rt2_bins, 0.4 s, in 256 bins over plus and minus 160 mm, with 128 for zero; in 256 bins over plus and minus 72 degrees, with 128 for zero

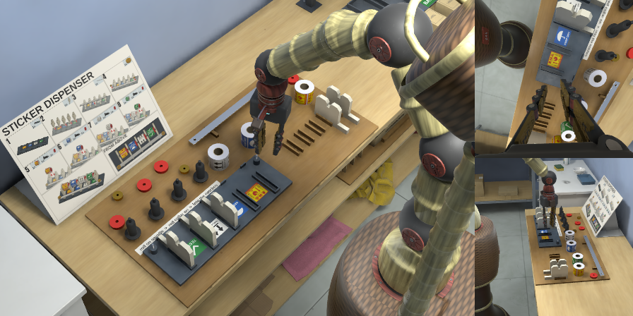R 497 -88 156, 0 1 -100, 97 26 0, 30. Base. Camera -101 821 1492, 38 -49 -79, -80 -60 -1

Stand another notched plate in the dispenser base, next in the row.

0 124 71 128 128 128 79 196 128 128 128
